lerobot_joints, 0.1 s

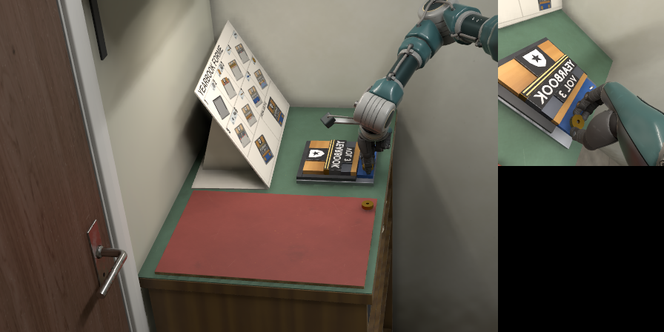R joints 70 69 -98 123 52 -105 151, 381 -336 40, 0 1 -100, -5 -100 -1, 17, tips 15 30 125, 24 63 126, 6 62 125, -10 43 56, -22 42 51. Torso joints 737. Base. Camera 476 1348 1096, 9 -85 -52, -99 -6 -9
{"j1.pos": 70.5, "j2.pos": 69.0, "j3.pos": -97.5, "j4.pos": 123.1, "j5.pos": 51.7, "j6.pos": -105.1, "j7.pos": 151.1, "grip.pos": 18, "thumb_x.pos": 14.7, "thumb_y.pos": 30.2, "thumb_z.pos": 124.7, "index_x.pos": 23.6, "index_y.pos": 62.7, "index_z.pos": 125.6, "middle_x.pos": 5.8, "middle_y.pos": 61.6, "middle_z.pos": 125.3, "ring_x.pos": -9.8, "ring_y.pos": 42.9, "ring_z.pos": 55.7, "little_x.pos": -21.8, "little_y.pos": 41.6, "little_z.pos": 51.1, "t1.pos": 737.5, "forward.pos": 0.0, "left.pos": 0.0, "turn_left.pos": 0.0}

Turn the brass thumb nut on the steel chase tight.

{"j1.pos": 70.8, "j2.pos": 70.5, "j3.pos": -98.1, "j4.pos": 125.1, "j5.pos": 48.6, "j6.pos": -103.4, "j7.pos": 146.2, "grip.pos": 3, "thumb_x.pos": 16.7, "thumb_y.pos": 37.7, "thumb_z.pos": 123.2, "index_x.pos": 23.1, "index_y.pos": 58.2, "index_z.pos": 124.6, "middle_x.pos": 5.8, "middle_y.pos": 58.6, "middle_z.pos": 124.3, "ring_x.pos": -9.9, "ring_y.pos": 43.2, "ring_z.pos": 55.3, "little_x.pos": -21.2, "little_y.pos": 41.1, "little_z.pos": 51.4, "t1.pos": 737.6, "forward.pos": -0.1, "left.pos": 0.0, "turn_left.pos": 0.0}
